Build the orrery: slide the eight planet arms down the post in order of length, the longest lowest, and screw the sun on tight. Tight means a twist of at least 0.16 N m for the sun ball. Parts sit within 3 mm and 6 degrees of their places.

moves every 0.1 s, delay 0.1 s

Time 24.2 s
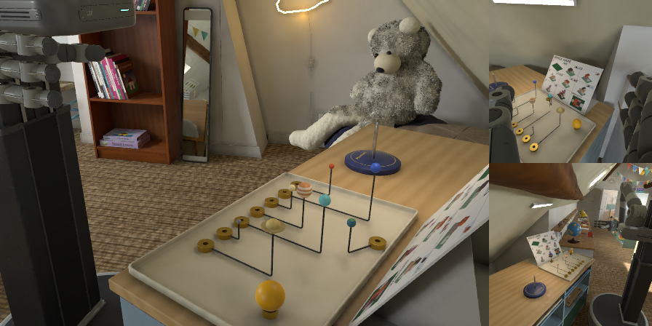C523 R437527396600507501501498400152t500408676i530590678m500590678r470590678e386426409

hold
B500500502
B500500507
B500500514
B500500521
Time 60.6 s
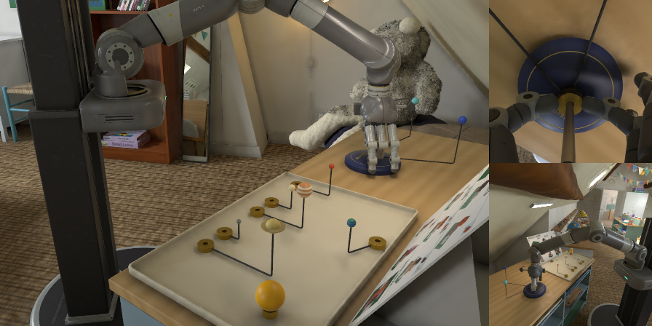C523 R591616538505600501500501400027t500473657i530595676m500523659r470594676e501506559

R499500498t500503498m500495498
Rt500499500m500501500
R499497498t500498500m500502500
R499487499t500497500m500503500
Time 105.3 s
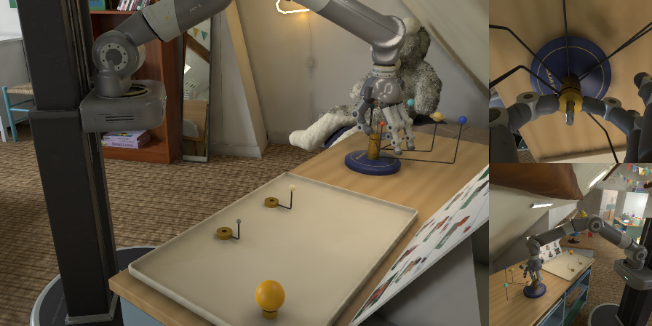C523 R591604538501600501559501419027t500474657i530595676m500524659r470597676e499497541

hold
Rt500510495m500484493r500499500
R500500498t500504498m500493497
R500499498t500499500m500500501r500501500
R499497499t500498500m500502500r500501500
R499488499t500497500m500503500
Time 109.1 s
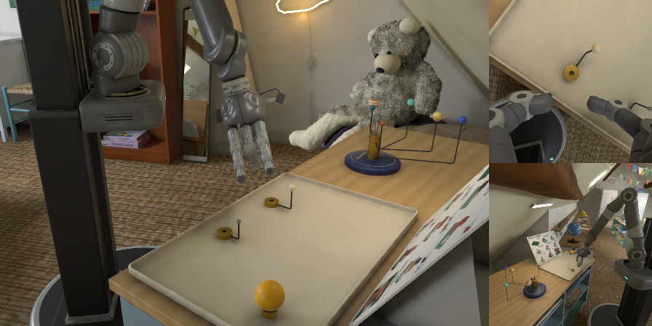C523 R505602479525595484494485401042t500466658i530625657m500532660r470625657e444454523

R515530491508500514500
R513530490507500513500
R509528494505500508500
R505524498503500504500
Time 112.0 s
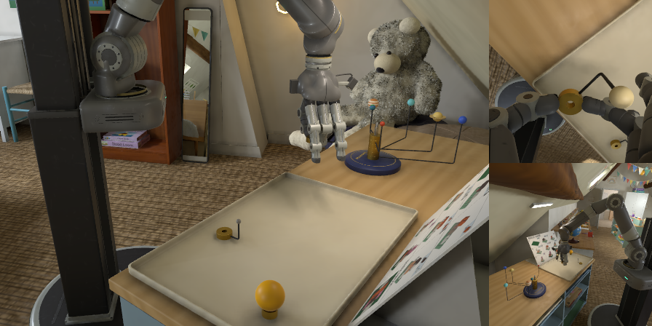C523 R540590497500600499523499403027t500474657i530596676m500524659r470595676e466463528

R538482530501490500500
R539487531500489500500
R539491532500489500500
R540497532501489500500
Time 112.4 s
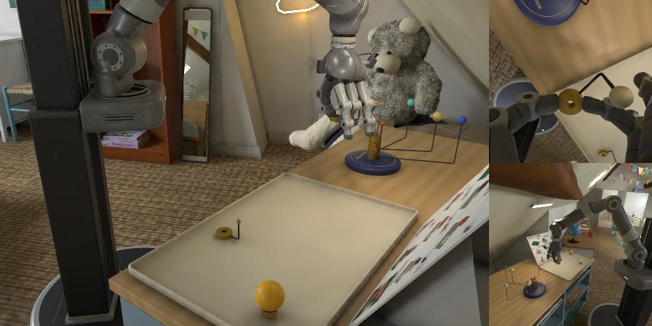C523 R557581510500600499539499408027t500474657i530594676m500524659r470595676e472467532

R540502532501489500500
R540506531500489499500
R539508532501489499500
R537510530501489499500
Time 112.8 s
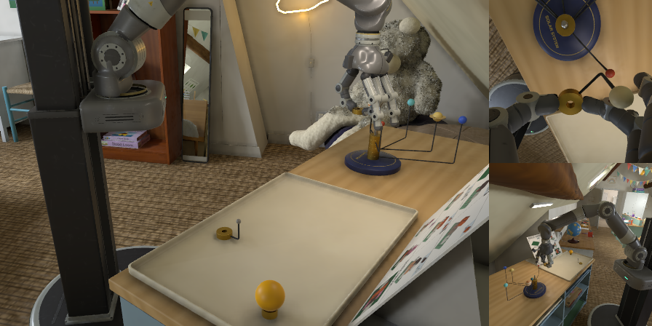C523 R575581525499600500554500416027t500474657i530594676m500524659r470595676e484477536

R534512527500490499500
R524512520500493499500
R513512511
R505507503501499499500
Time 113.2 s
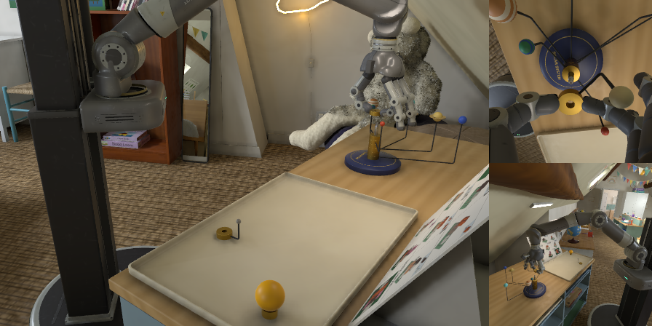C523 R590587537499600500566501425027t500474657i530594676m500524659r470595676e496492540

hold
R500499500
hold
R500501500
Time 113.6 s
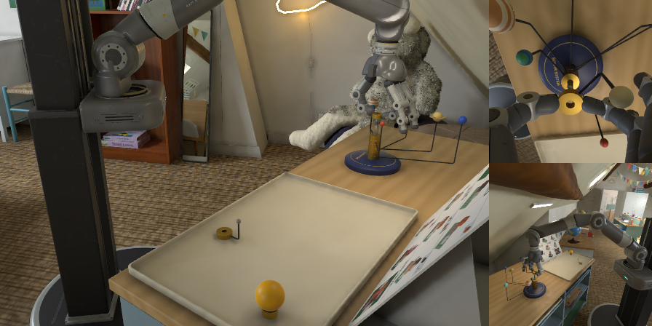C523 R591588538500600501567501425027t500474657i530594676m500524659r470595676e496492540

R500504501
R501508501
R501509501
R500508501
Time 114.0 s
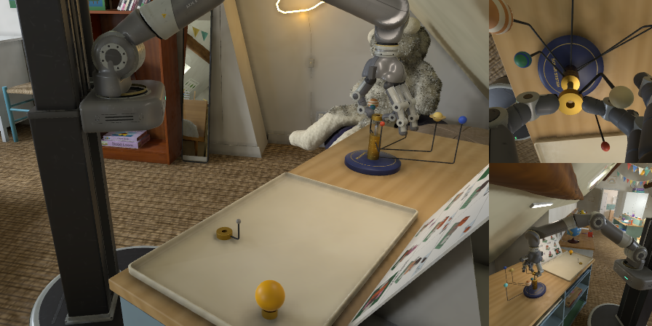C523 R591590538500600501566501425027t500474657i530594676m500524659r470595676e496493540

R500508500
R500509500
R500514500
R500517500
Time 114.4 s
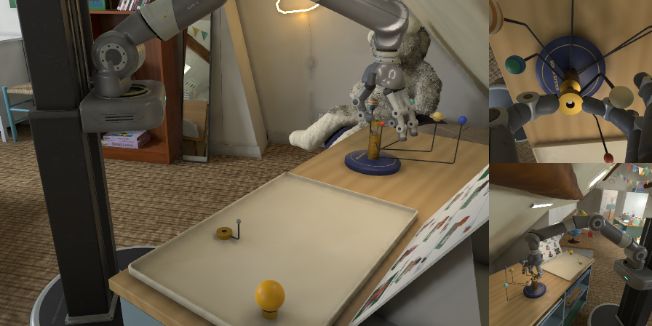C523 R591594538500600501566501425027t500474657i530594676m500524659r470595676e497495540

R500516500
R500512500
hold
R499502500
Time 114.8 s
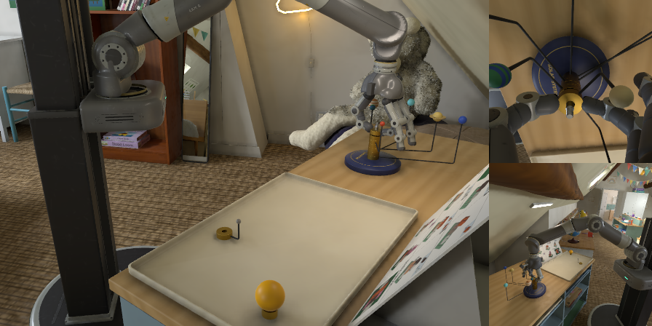C523 R591601538500600501566501425027t500474657i530594676m500524659r470595676e499497540

hold
hold
R500500499t500509496m500485494
Rt500503499m500495499
R500499499t500499500m500501500
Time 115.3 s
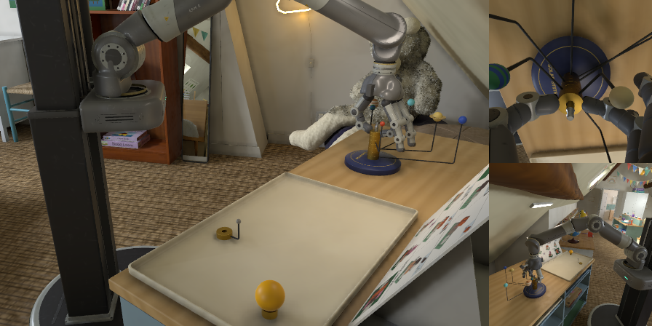C523 R591601538500600501566501425027t500474657i530594676m500524659r470595676e499497540

R500497500t500498500m500502500
R500487500t500497500m500503500
R498474497t500496500m500503499e493488496
R489463491499502498500t500495500i500514493m500505500r500514493e482471495
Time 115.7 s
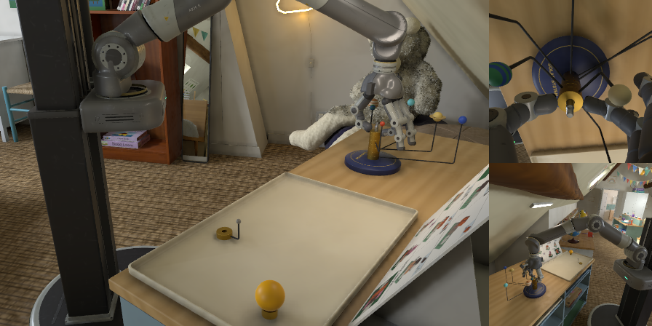C523 R591599538500600501566501425032t500471657i530594676m500526660r470595676e498496540

R479460485498505495500i500517491r500517491e470457497
R470469478497508492500t500497501i500517490r500516490e461452497
R464482473497509491500i500516489r500516489
R460491469498510491500i500513490r500513490
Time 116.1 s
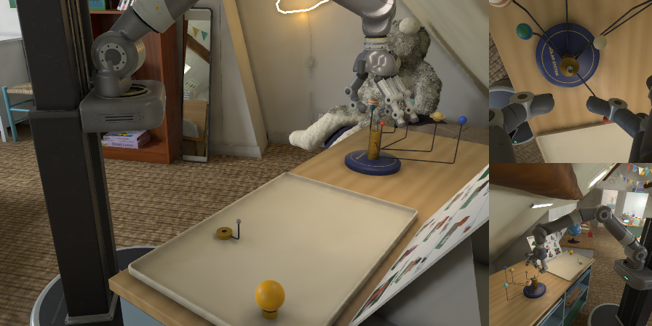C523 R583584532508600498561493421041t500467657i530610668m500531659r470610668e486479538

R457496467498511490500i500510492r500509493
R455500467498511489500r500503497
R455501467498511489500r500504496
R455501466498511490500r500503497
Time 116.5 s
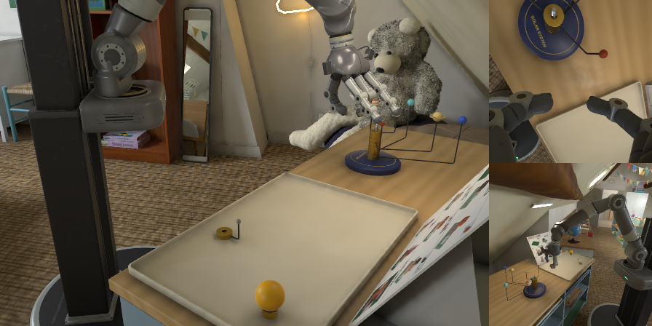C523 R565581517523597492545482412042t500466658i530624658m500531659r470622659e465462536

R456502466499510491500r500504496
R456504467500510492500
R456505466500511494500
R457505467500511495500r500503497
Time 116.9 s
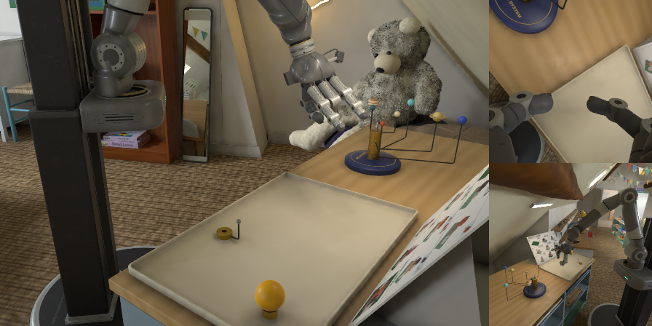C523 R545582502536592486527476407042t500466658i530624657m500531659r470622660e448454534

R458506467500510496500
R458507467501510497500
R458509466501511498500
R458510466501511500500r500503497
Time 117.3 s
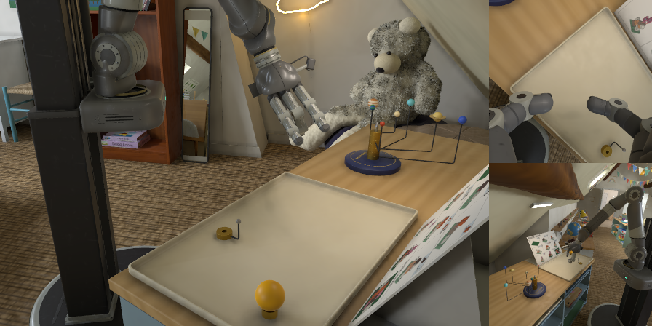C523 R526585487540590481509475404042t500466658i530624657m500531659r470621660e438451530

R458510467501511501500
R459511467501511502500
R459512466501511503500r500503497
R459513466500511503500
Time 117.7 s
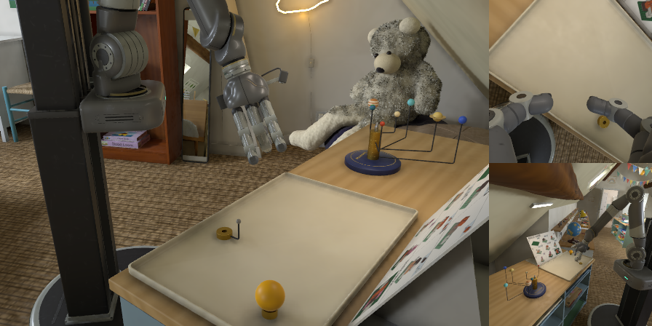C523 R508589472536590476493477403042t500466658i530624657m500531659r470620661e433450527

R459513466500511503500r500503497
R460513468500511503500r500503497
R461512469500510503500r500503497
R469510475500508502500r500503497
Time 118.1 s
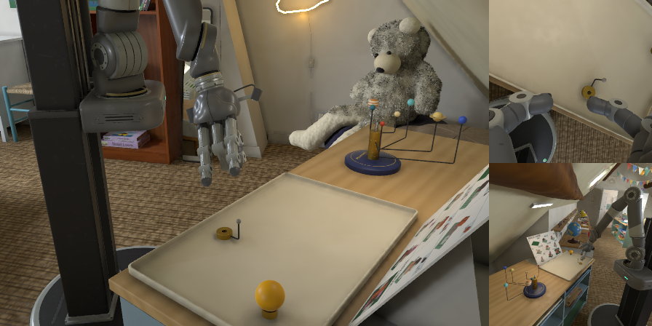C523 R489595457528592471478477405042t500466658i530624657m500531659r470618663e433451521

R478507483499506502500
R489504491499504501500r500505496
R497501498
Rr500506495
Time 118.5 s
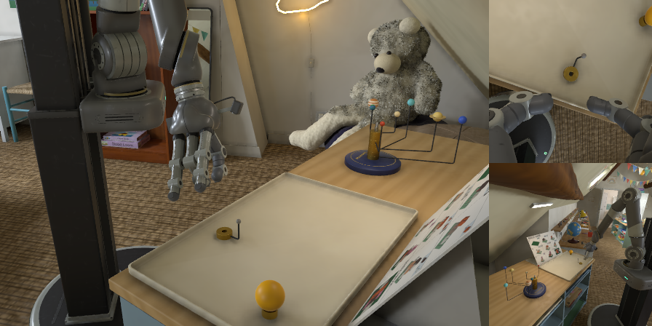C523 R479598449524592469469477408042t500466658i530624657m500531660r470616664e433452517

Rr500505496
R500501500500500501500r500504496
R503508496504500503500r500503497
R507516491508500506500
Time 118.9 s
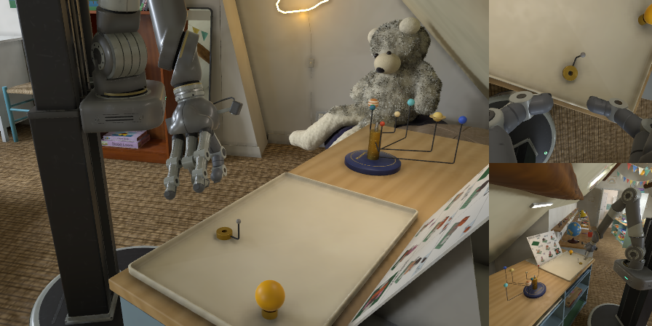C523 R479598449523592469469476408042t500466658i530624657m500531660r470622659e433452517

R509523487511500509500
R510527486512500510500e537522469
R510528485513500510500
R509529485513500510500
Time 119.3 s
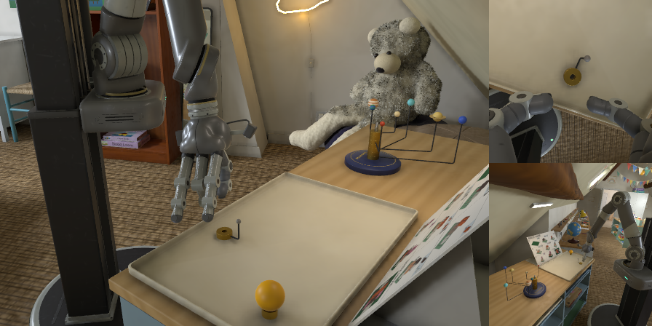C523 R482607444511598483471487405042t500466658i530624657m500531660r470624657e448459506

R507529490509500507500
R504526495505500504500
R501519498
R501513499
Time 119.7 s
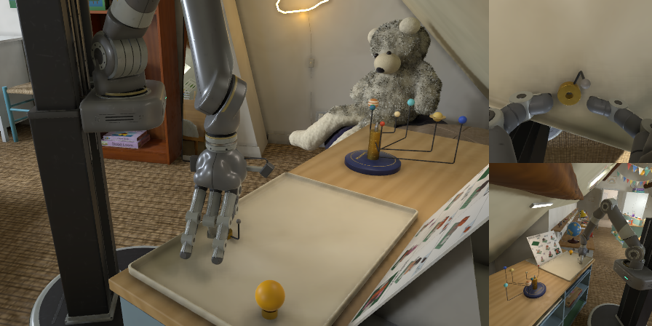C523 R485620440500600499472498404042t500466658i530624657m500531660r470624657e460472494

R501507500
hold
R500502500
Rt500500501
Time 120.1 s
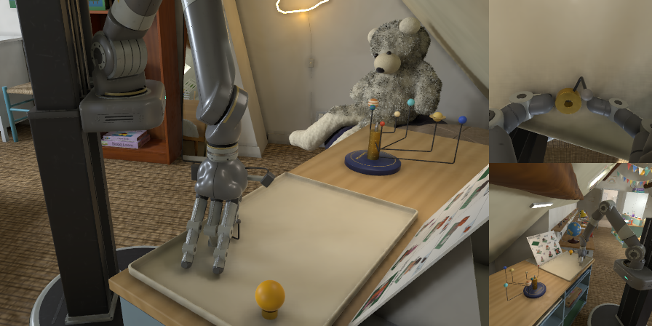C523 R485624440500600499472499404042t500466657i530624657m500531659r470624657e462474492

Rt500503501m500498501
Rt500511501m500490501
Rt500512501m500489501
Rt500502500m500499500
Rt500503498i500496503m500493496r500496504
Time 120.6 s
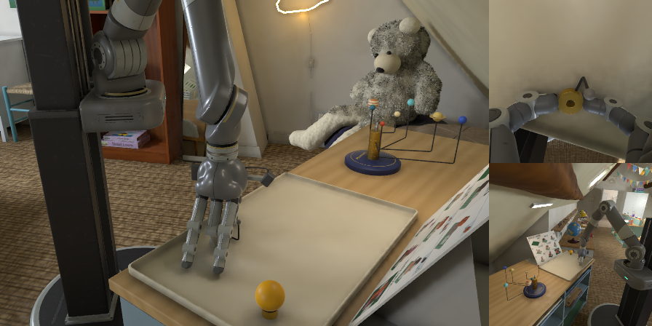C523 R486623440500600499472499404029t500473658i530624657m500525661r470624657e461474492

Rt500507495i500493506m500485491r500493506
Rt500510495i500492506m500481490r500493506
R500495500i500492506m500483492r500492506
R501488501t500511496i500492506m500481492r500492506
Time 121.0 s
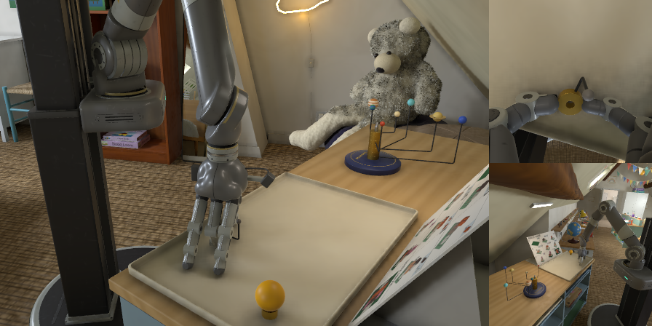C523 R485624439500600498472498404027t500473656i530618662m500524658r470619662e462474492

R509480509500498500500t500512496i500492505r500492506
R519474518500495500500i500492505r500492505
R527472525500493500500t500512495i500492505m500481491r500492505
R532472530501492501500i500492505r500493504
